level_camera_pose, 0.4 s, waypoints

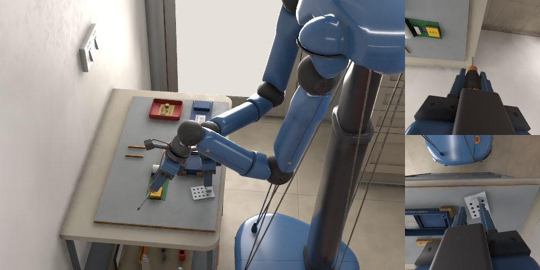R 22 1398 1314, 0 100 1, 7 1 -100, 32. L -138 1221 1132, -48 88 -4, -12 -11 -99, 33. Base. Camera 1468, 0 67 74, 100 0 0
R506850578500600501507501400032 L466805533452588496488489401033 B500500500

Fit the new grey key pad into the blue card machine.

R507851576500600500519500402032 L466805533452588496488489401000
